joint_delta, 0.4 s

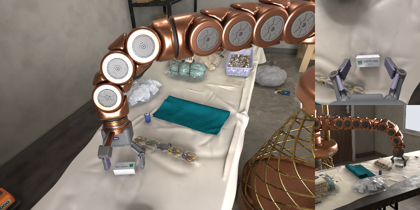R joints -38 29 0 1 12 29 101, 604 505 20, -10 19 -98, 90 44 0, 88. Torso joints 532. Camera 327 738 457, 43 -70 -57, -88 -46 -10

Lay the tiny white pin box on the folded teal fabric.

R500500500501500500500470
